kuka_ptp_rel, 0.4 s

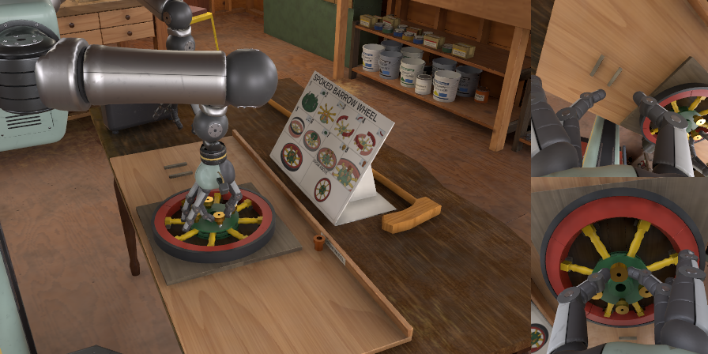R joints 89 23 -114 112 -68 -11 -2, 422 -92 848, 2 -2 -100, -100 1 -2, 21, tips 0 -21 145, 23 87 141, 0 18 146, -23 79 145. L joints 109 48 -126 118 -64 2 -84, 453 258 925, 0 -1 -100, 50 -86 1, 40, tips 0 29 145, 23 -103 129, 0 -28 146, -23 -103 129. Torso joints 775. Base. Camera 84 -1168 1587, 34 80 -49, 92 -40 0

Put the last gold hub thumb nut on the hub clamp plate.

R: PTP_REL {A1 -0.15, A2 -0.09, A3 -0.04, A4 -0.59, A5 0.15, A6 0.06, A7 -0.47}
R: GRIP(6.1)
L: GRIP(40.2)
